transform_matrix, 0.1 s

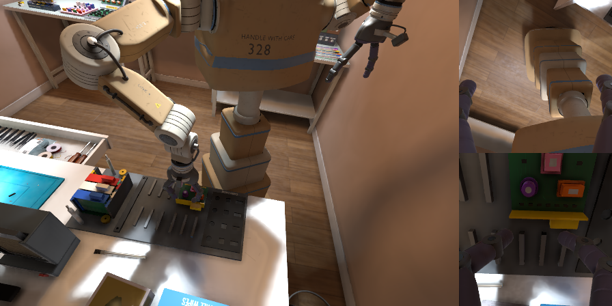R 311 -369 76, 6 -4 -100, 50 87 0, 48, tips 0 -33 146, 0 33 147. L 282 144 438, 0 0 -100, 0 -100 0, 126, tips 0 75 146, 0 -74 147. Base. Camera 682 -431 689, -61 33 -72, 38 92 11
right matrix: -0.864 0.500 0.061 0.311 0.498 0.866 -0.037 -0.369 -0.071 -0.002 -0.997 0.076; gripper: 0.048; thumb: 0.000 -0.033 0.146; index: 0.000 0.033 0.147
left matrix: 1.000 0.000 -0.001 0.282 0.000 -1.000 0.003 0.144 -0.001 -0.003 -1.000 0.438; gripper: 0.126; thumb: 0.000 0.075 0.146; index: 0.000 -0.074 0.147
base: 0.000 0.000 0.000

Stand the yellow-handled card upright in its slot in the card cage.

right matrix: -0.871 0.492 0.008 0.329 0.492 0.871 -0.003 -0.342 -0.008 0.002 -1.000 0.062; index: 0.000 0.033 0.146
